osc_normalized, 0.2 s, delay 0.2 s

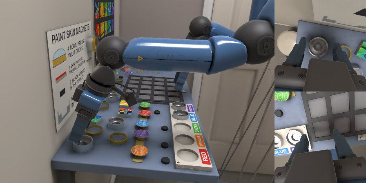R 388 -105 72, 25 -2 -97, -10 -99 -1, 58. L 697 213 47, 38 -4 -92, -10 -99 0, 63. Base. Camera 568 732 362, -3 -93 -36, -100 1 4

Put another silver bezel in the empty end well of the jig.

[-0.027, -0.256, 0.001, 0.000, 0.000, 0.000, -0.24, 0.000, 0.000, 0.000, 0.000, 0.000, 0.000, -0.34, 0.000, 0.000, 0.000]
